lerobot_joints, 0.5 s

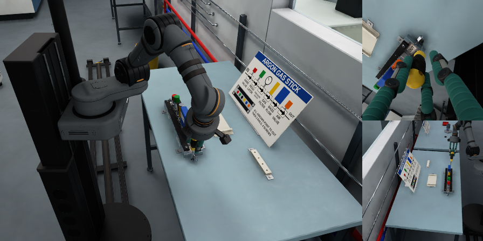R joints -29 80 38 94 -11 86 87, 428 -102 156, -7 46 -89, 14 -87 -47, 37. Torso joints 787. Base. Camera 384 -911 846, -1 81 -59, 100 1 0
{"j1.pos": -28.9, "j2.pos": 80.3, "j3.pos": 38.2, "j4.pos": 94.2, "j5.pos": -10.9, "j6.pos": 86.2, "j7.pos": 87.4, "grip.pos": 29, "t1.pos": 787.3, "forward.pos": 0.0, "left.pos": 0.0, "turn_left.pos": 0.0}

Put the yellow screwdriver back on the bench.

{"j1.pos": -35.0, "j2.pos": 85.6, "j3.pos": 41.0, "j4.pos": 94.1, "j5.pos": -10.2, "j6.pos": 65.3, "j7.pos": 98.2, "grip.pos": 22, "t1.pos": 786.9, "forward.pos": 0.0, "left.pos": 0.1, "turn_left.pos": 0.0}
